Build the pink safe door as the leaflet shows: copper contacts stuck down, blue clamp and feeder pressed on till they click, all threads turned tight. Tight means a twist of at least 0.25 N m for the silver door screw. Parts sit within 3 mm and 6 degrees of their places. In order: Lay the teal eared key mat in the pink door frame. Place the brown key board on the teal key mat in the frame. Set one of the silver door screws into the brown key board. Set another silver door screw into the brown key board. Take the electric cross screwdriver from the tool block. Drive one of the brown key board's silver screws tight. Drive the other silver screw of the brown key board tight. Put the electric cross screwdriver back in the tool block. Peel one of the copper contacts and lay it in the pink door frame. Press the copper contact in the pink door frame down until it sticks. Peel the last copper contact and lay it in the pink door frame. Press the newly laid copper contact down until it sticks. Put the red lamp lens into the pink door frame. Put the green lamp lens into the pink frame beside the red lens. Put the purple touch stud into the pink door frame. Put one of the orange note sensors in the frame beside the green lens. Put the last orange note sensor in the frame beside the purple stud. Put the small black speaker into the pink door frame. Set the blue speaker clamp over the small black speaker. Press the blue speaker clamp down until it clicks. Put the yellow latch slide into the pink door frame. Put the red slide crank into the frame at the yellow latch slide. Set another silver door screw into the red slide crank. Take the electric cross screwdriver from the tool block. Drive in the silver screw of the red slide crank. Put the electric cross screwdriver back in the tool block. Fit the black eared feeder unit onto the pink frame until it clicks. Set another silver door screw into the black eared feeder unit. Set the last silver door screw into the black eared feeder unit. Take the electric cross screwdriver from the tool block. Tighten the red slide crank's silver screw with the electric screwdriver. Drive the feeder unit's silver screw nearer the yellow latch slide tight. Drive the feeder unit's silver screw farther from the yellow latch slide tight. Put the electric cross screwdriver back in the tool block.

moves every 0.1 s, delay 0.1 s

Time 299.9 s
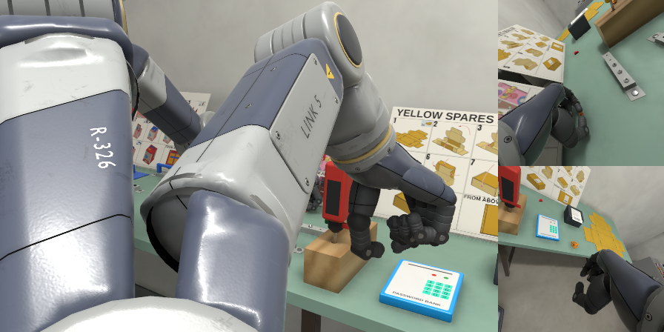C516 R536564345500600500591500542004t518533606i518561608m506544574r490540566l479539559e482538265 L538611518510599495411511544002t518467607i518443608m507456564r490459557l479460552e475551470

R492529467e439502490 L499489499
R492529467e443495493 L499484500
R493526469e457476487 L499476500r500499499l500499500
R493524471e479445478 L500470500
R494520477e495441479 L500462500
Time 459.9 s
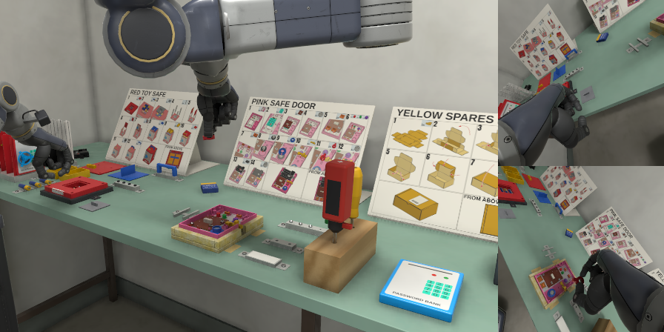C516 R482553473500600499513501599005t517532607i518560608m507545562r490543556l478542551e543496402 L382583504500600500457500410003t518467606i518440607m507457574r490460566l478461560e369577420

R512517514500517500500
R512518514500519500500
R512517514500519499500e495510524
R512517514501518499500e494510522 Le499500501
R512517514501518499500e494513520
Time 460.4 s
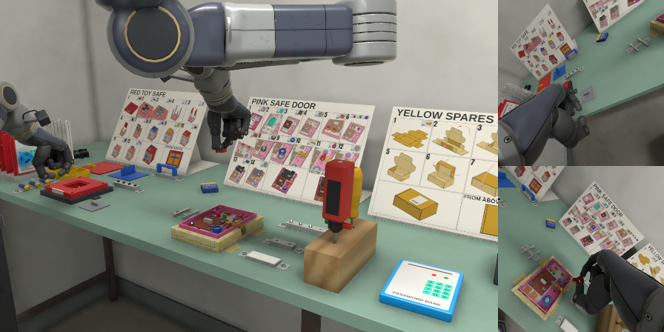C516 R489563481500600499544501590005t517532607i518560608m507545562r490543556l478542551e541502413 L382583504500600500457500410003t518467606i518440607m507457574r490460566l478461560e369577420

R512518514500519500500e493515520
R512518514500519500500e493514519
R512518514500518499500e492513519
R512517514500518499500e491515518
R512517514500519500500e490516517
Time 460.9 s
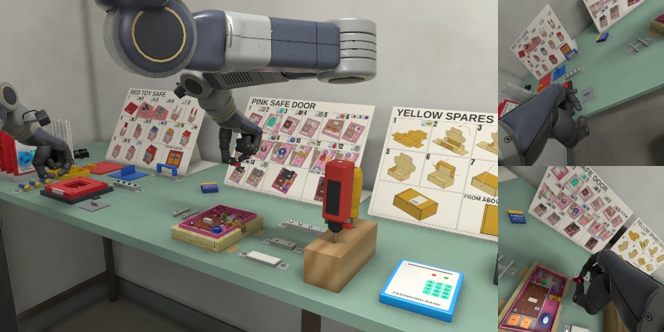C516 R496574490500600499575501566005t517532607i518560608m507545562r490543556l478542551e537510423 L382583504500600500457500410003t518467606i518440607m507457574r490460566l478461560e369577420

R513517514500519500500e489514517
R513517514500519499500e489513517
R512518514500518499500e488513517
R512518515501518500500e487513516
R513517515501519500500
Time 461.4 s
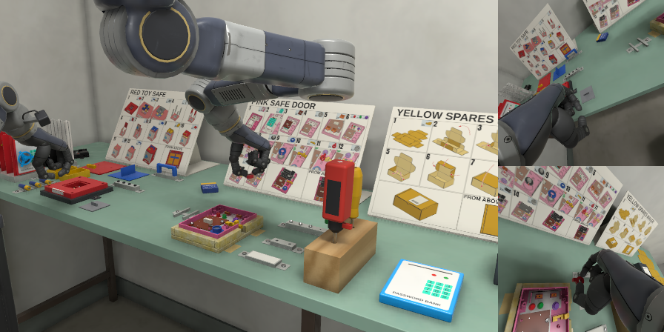C516 R503583498500600499592500539005t517532607i518560608m507545562r490543556l478542551e531518432 L382583504500600500457500410003t518467606i518440607m507457574r490460566l478461560e369577420

R512517514500519500500
R512518513500518500500
R512518513501518499500
R511519513501518499500
R511519513500518500500e479509519
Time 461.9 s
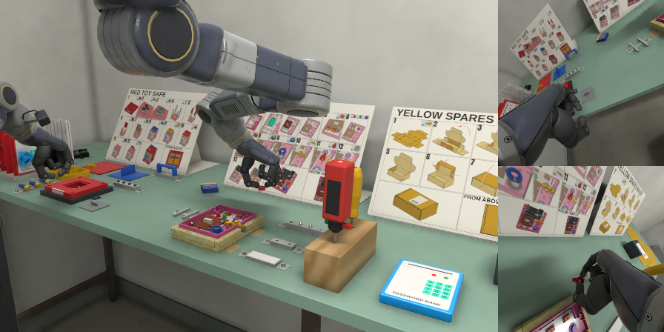C516 R510593506500600500600500505005t517532607i518560608m507545562r490543556l478542551e522526440 L382583504500600500457500409003t518467606i518440607m507457574r490460566l478461560e369577420

R511520512500518500500
R509522511500517500500
R507523508500514500500
R504520504501508499500
R501516500
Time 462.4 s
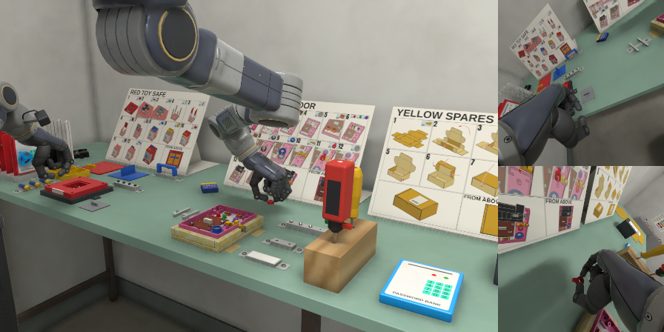C516 R515607512500600500597500474005t517532607i518560608m507545562r490543556l478542551e511531448 L382583504500600500457500409003t518467606i518440607m507457574r490460566l478461560e369577420

R500511499
R500509499
R500506499
R500504499
R500502499
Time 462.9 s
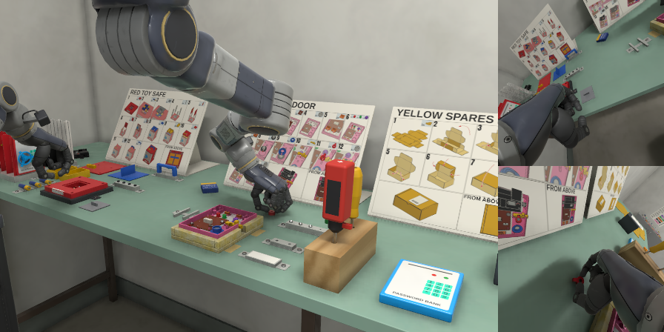C516 R515611512500600500597500474005t517532607i518560608m507545562r490543556l478542551e509533448 L382583504500600500457500410003t518467606i518440607m507457574r490460566l478461560e369577420

R499501499
hold
hold
hold
hold
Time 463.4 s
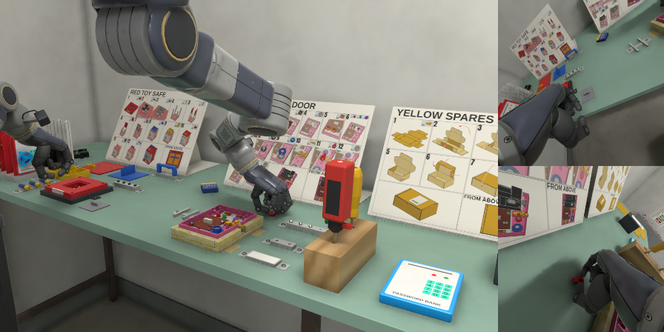C516 R515612512500600500597500474005t517532607i518560608m507545562r490543556l478542551e508533448 L382583504500600500457500410003t518467606i518440607m507457574r490460566l478461560e369577420

hold
R500500499t501503498i501496498
Rt500500501i500499500
Rt500498500i500502500
Rt500496501i500503500
Rt500495500i500505500
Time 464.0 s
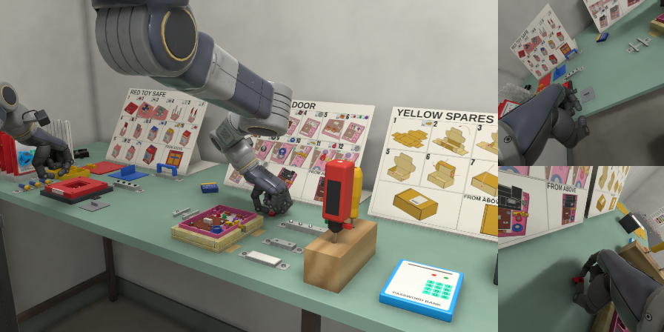C516 R515612512500600500597500474006t517531607i518561608m507545562r490543556l478542551e508534448 L382583504500600500457500410003t518467606i518440607m507457574r490460566l478461560e369577420

Rt500496500i499506500m500499503r500499502l500499502
Rm500499506r500497504l500499503
Rr500498506l501498506
Rm500500506r500500504l501499503
Rm500500506r500500503l501498503
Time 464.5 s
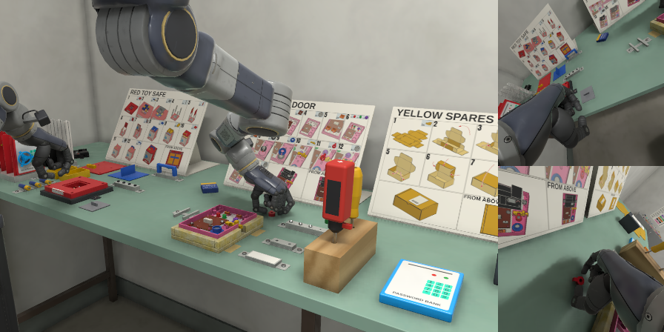C516 R515612512500600500597500474014t517527607i517567608m507544568r490540561l478540555e508534448 L382583504500600500457500410003t518467606i518440607m507457574r490460566l478461560e369577420

Rr500500502l501499503
Rm500500503r500500502
Rr500500502l500500502
Rr500500502
Rl500500501
R500498499
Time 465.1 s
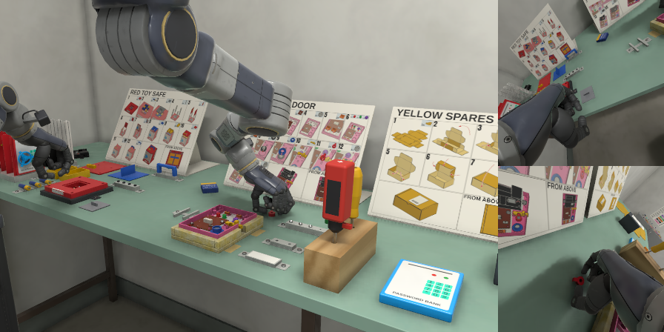C516 R515612512500600500597500474014t517526607i517568608m507543574r490541566l479539559e508534448 L382583504500600500457500410003t518467606i518440607m507457574r490460566l478461560e369577420

R500496499
R500491499
R500485499e505491501
R500480499500498500500
R500477499500494500500
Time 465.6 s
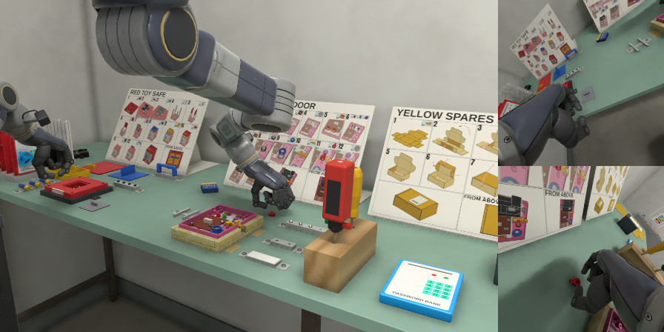C516 R515605512500600500597500477014t517526607i517568608m507543574r490541566l479539559e511530448 L382583504500600500457500410003t518467606i518440607m507457574r490460566l478461560e369577420

R500481499500490500500
R501489501500485500500
R501496501500482500500
R501498501500481500500e513494491
R501498501500481500500
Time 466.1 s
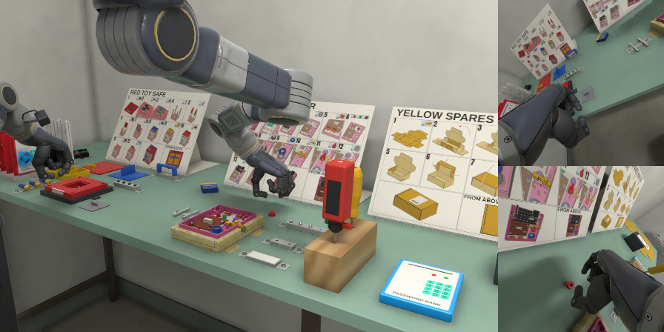C516 R516601513500600500600500503014t517526607i517568608m507543574r490541566l479539559e519527443 L382583504500600500457500410003t518467606i518440607m507457574r490460566l478461560e369577420

R500498500500481500500
R500498500500481500500
R501498501500481500500
R501498501500482500500e511494489
R501499501500482500500
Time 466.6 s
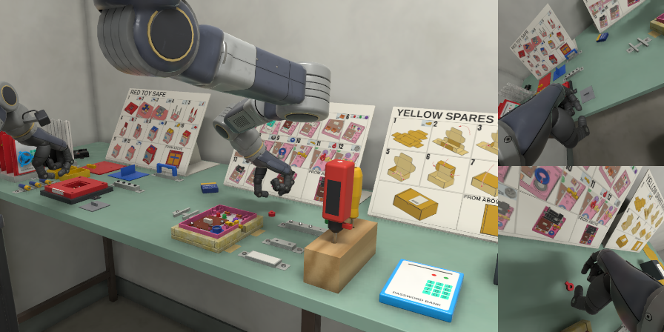C516 R517600513500600500592500538014t517526607i517568608m507543574r490541566l479539559e525524436 L382583504500600500457500410003t518467606i518440607m507457574r490460566l478461560e369577420

R500499501501481500500
R500499500501481500500
R501498500500482500500e510493489
R501498501500482501500
R501498501500481501500
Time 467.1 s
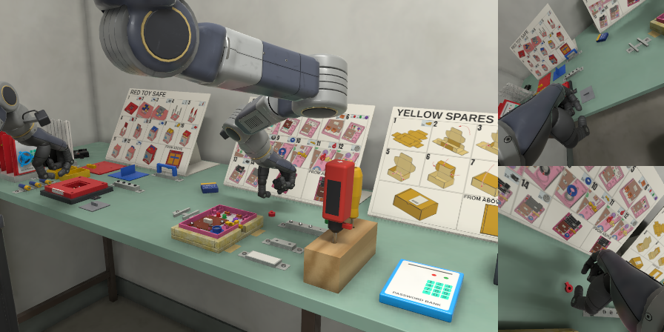C516 R517600515500600500571500571014t517526607i517568608m507543574r490541566l479539559e531522430 L382583504500600500457500410003t518467606i518440607m507457574r490460566l478461560e369577420

R500499500500481500500e508493489
R500499500501481500500
R501498501501482500500
R501498501500482500500
R500498501500481500500e504490497
